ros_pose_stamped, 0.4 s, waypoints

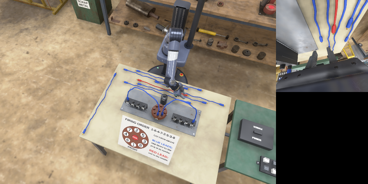R 501 253 112, -7 63 -78, -99 -11 0, 34. Base. Camera 1329 211 1529, -45 -20 -87, -37 93 -3
pose: {position: {x: 0.5011, y: 0.2529, z: 0.1115}, orientation: {x: -0.701, y: 0.630, z: 0.250, w: 0.223}}
gripper: {position: 0.0345}
base: {forward: 0.0000, left: 0.0000, turn_left: 0.000}

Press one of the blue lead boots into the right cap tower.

pose: {position: {x: 0.4989, y: 0.2693, z: 0.0815}, orientation: {x: -0.663, y: 0.656, z: 0.259, w: 0.253}}
base: {forward: 0.0001, left: 0.0002, turn_left: 0.000}
